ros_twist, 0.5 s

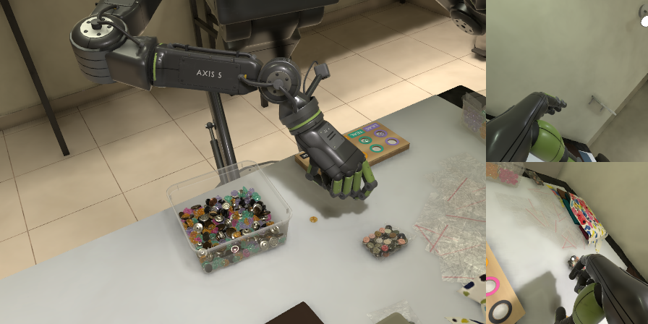R 520 -45 44, 0 -2 -100, 79 62 -1, 32, tips 16 14 111, 16 79 111, 6 44 75, -10 40 66, -21 39 60. L 544 132 390, 38 -92 -11, -91 -35 -22, 96, tips 15 12 123, 21 -106 124, 4 -106 125, -13 -107 122, -28 -104 102. Camera 1066 -311 602, -77 15 -62, 26 96 -9

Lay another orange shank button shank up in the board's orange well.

right_twist: {linear: {x: 0.004, y: -0.029, z: -0.023}, angular: {x: -0.03, y: -0.04, z: 0.12}}
right_gripper: {position: 0.017}
right_thumb: {thumb_x: 0.000, thumb_y: 0.011, thumb_z: -0.001}
right_index: {index_x: 0.004, index_y: -0.021, index_z: 0.001}
right_middle: {middle_x: 0.000, middle_y: 0.000, middle_z: 0.000}
right_ring: {ring_x: 0.000, ring_y: 0.000, ring_z: 0.000}
right_little: {little_x: 0.000, little_y: 0.000, little_z: 0.000}
left_twist: {linear: {x: 0.000, y: 0.000, z: 0.000}, angular: {x: 0.00, y: 0.00, z: 0.00}}
left_gripper: {position: 0.096}
left_thumb: {thumb_x: 0.000, thumb_y: 0.000, thumb_z: 0.000}
left_index: {index_x: 0.000, index_y: 0.000, index_z: 0.000}
left_middle: {middle_x: 0.000, middle_y: 0.000, middle_z: 0.000}
left_ring: {ring_x: 0.000, ring_y: 0.000, ring_z: 0.000}
left_little: {little_x: 0.000, little_y: 0.000, little_z: 0.000}
